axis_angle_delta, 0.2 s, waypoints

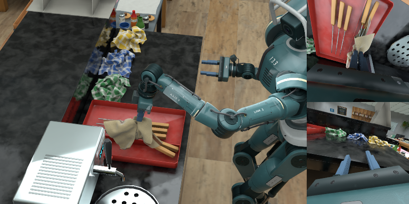R 393 -189 32, 100 1 -2, 1 -91 42, 47. L 601 351 184, 21 3 -98, -14 99 0, 4. Base. Camera 372 1545 1359, 11 -73 -67, -99 -16 1

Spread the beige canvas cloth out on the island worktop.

right position: 0.0 0.0 0.0; rotation: -0.22 0.97 -0.09 0.1
left position: 0.0 0.0 0.0; rotation: -0.32 -0.32 0.89 0.1; gripper: 0.6
base: 0.0 0.0 0.0
